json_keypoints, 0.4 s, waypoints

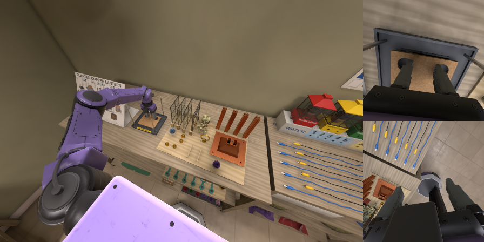R 461 -480 400, 0 0 -100, -71 -71 0, 94. L 558 494 33, 0 0 -100, 10 -100 0, 44. Base. Head 26 50. Camera 119 34 693, 58 28 -77, 44 -90 0
{"right": {"points": [460.2, -479.3, 519.9, 500.8, -439.4, 399.8, 420.2, -520.0, 399.9]}, "left": {"points": [557.6, 494.2, 152.6, 561.1, 462.2, 32.6, 554.8, 526.2, 32.6]}, "base": [0.0, 0.0, 0.000], "head": [0.455, 0.873]}

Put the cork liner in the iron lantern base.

{"right": {"points": [460.9, -479.6, 519.0, 500.5, -438.5, 399.0, 421.1, -520.3, 399.0]}, "left": {"points": [557.4, 493.4, 144.6, 561.0, 463.5, 24.4, 554.9, 524.9, 24.8]}, "base": [-0.6, 0.0, 0.000]}
